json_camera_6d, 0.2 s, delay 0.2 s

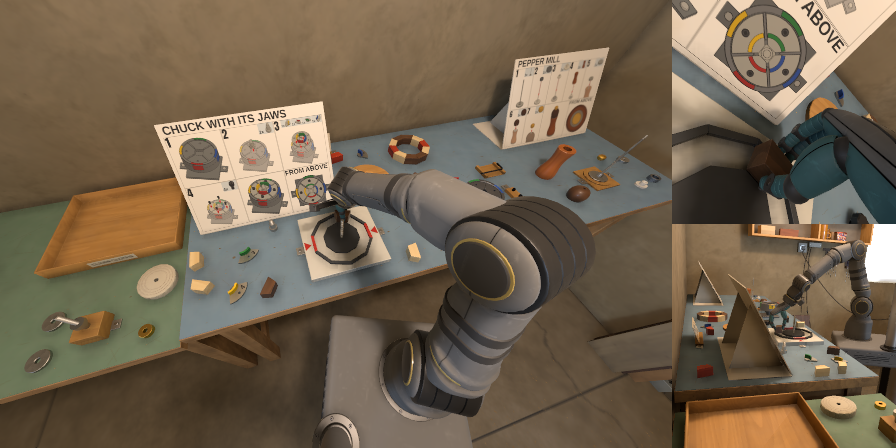R 19 -30 687, 6 66 74, -3 -74 67, 19, tips 13 21 105, 17 52 105, 4 52 105. Base. Camera 1430, 0 -59 -81
{"arm": {"position": [0.019, -0.030, 0.687], "rotation": [-0.998, 0.063, 0.030, -0.027, -0.744, 0.667], "gripper": 0.019, "thumb": [0.013, 0.021, 0.105], "index": [0.017, 0.052, 0.105], "middle": [0.004, 0.052, 0.105]}, "base": [0.000, 0.000, 0.000]}

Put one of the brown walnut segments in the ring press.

{"arm": {"position": [0.019, -0.026, 0.689], "rotation": [-0.998, 0.061, 0.034, -0.027, -0.786, 0.618], "gripper": 0.004, "thumb": [0.016, 0.049, 0.095], "index": [0.017, 0.037, 0.098], "middle": [0.004, 0.041, 0.101]}, "base": [0.000, 0.000, 0.000]}
